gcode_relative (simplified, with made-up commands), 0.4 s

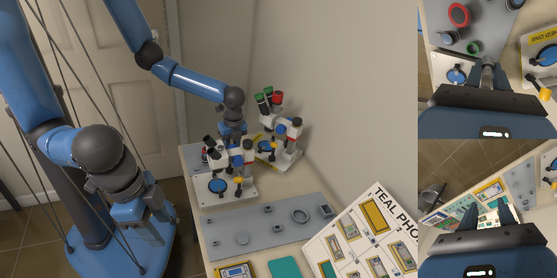R 396 -390 299, 32 0 -95, 0 100 0, 44. L 511 93 91, 0 0 -100, 89 46 0, 28. Base. Camera 543 -684 801, -11 75 -65, 99 14 -1

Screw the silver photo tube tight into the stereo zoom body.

T2 G91 G1 X-3.2 Y-13.9 Z79.0 A-0.1 B-0.4 C24.6 S0.2
